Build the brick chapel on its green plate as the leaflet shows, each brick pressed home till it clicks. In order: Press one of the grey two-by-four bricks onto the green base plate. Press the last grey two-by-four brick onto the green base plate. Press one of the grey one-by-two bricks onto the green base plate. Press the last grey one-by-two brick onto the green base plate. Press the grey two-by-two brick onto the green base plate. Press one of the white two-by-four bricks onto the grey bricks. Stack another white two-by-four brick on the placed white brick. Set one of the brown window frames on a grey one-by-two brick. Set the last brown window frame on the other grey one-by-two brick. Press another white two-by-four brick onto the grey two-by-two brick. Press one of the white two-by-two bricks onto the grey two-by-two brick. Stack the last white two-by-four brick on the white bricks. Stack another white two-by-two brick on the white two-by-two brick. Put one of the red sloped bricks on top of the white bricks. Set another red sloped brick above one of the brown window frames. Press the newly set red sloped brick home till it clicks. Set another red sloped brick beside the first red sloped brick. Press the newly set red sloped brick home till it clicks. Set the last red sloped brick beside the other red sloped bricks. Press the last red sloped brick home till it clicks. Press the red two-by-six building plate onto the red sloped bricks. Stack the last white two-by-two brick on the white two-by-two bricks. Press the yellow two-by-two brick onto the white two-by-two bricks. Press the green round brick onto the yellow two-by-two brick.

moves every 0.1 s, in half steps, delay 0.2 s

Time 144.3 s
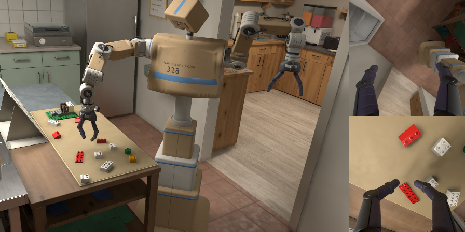C522 R417685606501600499591499458031t500475646i500524646e423594655 L645609618500600500401500515126t500575646i500426647e599541644

B531525533
B525519526
R498498507500500500500 B514511516
hold
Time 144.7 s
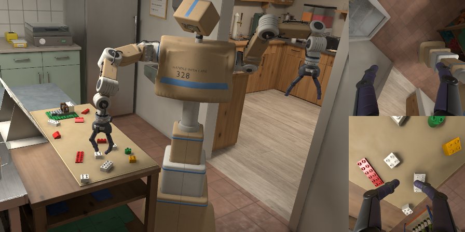C522 R440685578500600500594500467031t500475646i500524646e438593629 L665610614500600500400500505126t500575646i500426647e615540636

R495498510
hold
hold
hold
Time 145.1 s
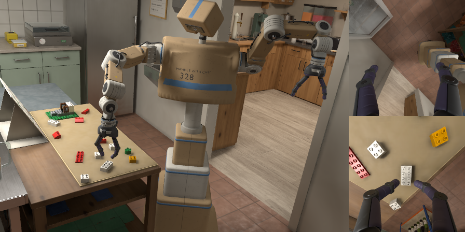C522 R445685572500600500595500470031t500475646i500524646e442593622 L669610614500600500400500502126t500575646i500426647e619540635

hold
hold
hold
hold
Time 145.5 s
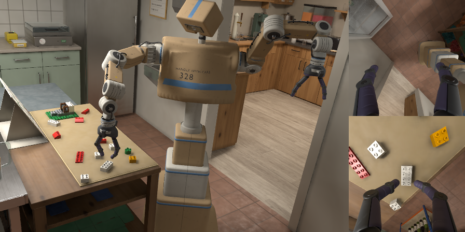C522 R445685571500600500595500470031t500475646i500524646e443593622 L669610614500600500400500502126t500575646i500426647e619540634

hold
R500506503t500495500i500505500
R499514501t500489500i500511500
R499520501i500511500
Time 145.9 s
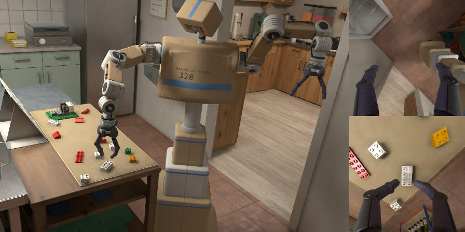C522 R445685572500600500595500470031t500475646i500524646e443593622 L669610614500600500400500502126t500575646i500426647e619540635

R500518503
R501510504
hold
hold
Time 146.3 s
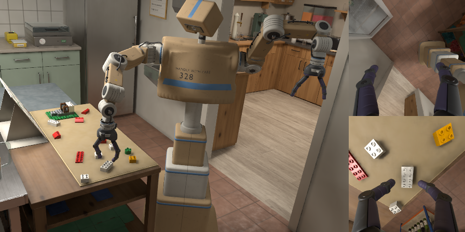C522 R445689571500600500595500470052t500465646i500534646e444596622 L669610614500600500400500502126t500575646i500426647e619540634

hold
hold
hold
R503498503
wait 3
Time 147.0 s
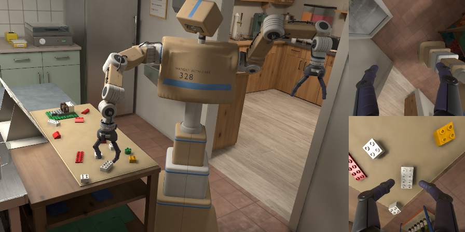C522 R445690571500600500595500470053t500465646i500535646e444597621 L669610614500600500400500502126t500575646i500426647e619540635

R500508503t500505500i500495500
R500520500
R500528503t500505500
R500526503t500505500i500495500
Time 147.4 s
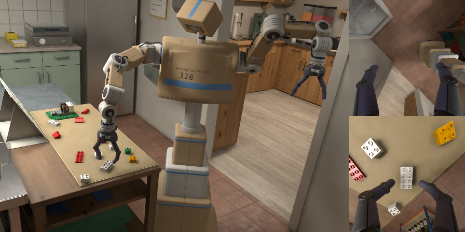C522 R445691571500600500595500470050t500467646i500533646e445597621 L669610614500600500400500502126t500575646i500426647e619540635

R501520504t500505500i500495500
R501510504t500505500i500495500
R500504506t500505500i500495500
Rt500505500i500495500
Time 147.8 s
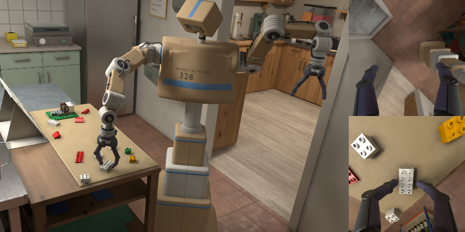C522 R445697571500600500595500470038t500473646i500527646e448602620 L669610614500600500400500502126t500575646i500426647e619540634

Rt500505500i500495500
Rt500505500i500495500
Rt500506498i500492498
Rt500518492i500474489
Rt500529485i500460477
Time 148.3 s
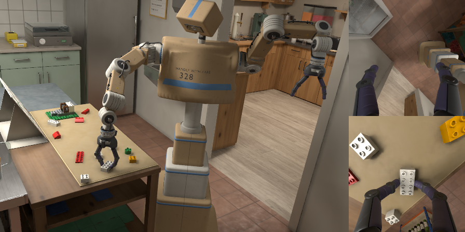C522 R445697571500600500595500470029t500478647i500523647e448602620 L669610614500600500400500502126t500575646i500426647e619540635

R500494506t500531484i500455473
R498482507500502500500i500455473
R491470511500508500500
R471460527500526500500
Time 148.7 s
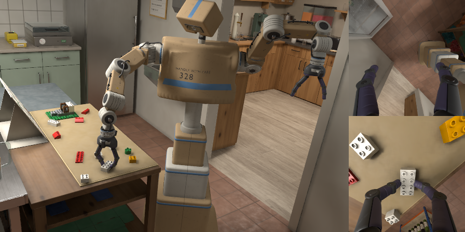C522 R445697571500600500595500470025t500480645i500522646e448602621 L669610614500600500400500502126t500575646i500426647e619540634

R449456544500544500500
R432458557500562500500
R425462560500574500500
R427466559500580500500
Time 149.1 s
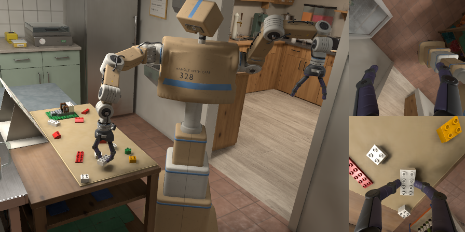C522 R440690575500600500589500454024t500480645i500522646e438597625 L669610614500600500400500502126t500575646i500426647e619540635

R433468554500580500500e449480544
R437470552501580499500e461478544
R437470552501580499500e466478542
R437470552500582500500e465484545
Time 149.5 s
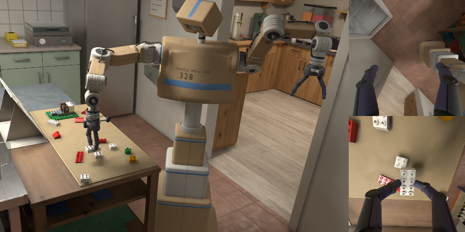C522 R424684586499600499552500414024t500480645i500522646e423593637 L669610614500600500400500502126t500575646i500426647e619540635

R434468555500582500500e471484545
R432468557500580500500e471486545
R430468556500578500500e475486544
R434474555501566501500e480496537
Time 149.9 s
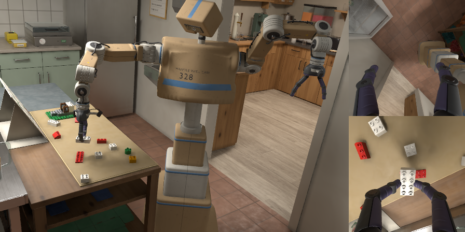C522 R411678597500600500497500400024t500480645i500522646e414590647 L669610614500600500400500502126t500575646i500426647e619541635

R441482548501552501500
R457492536501534501500
R473502524501520501500
R490502512500508500500
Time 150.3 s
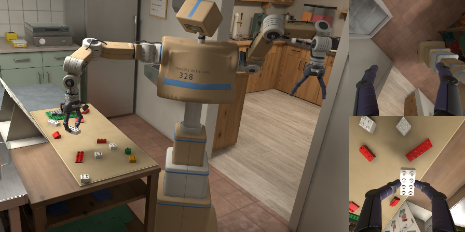C522 R397673607500600500451500413024t500480645i500522646e409588657 L669610614500600500400500502126t500575646i500426647e619540634

hold
hold
R503498503501500501500
hold
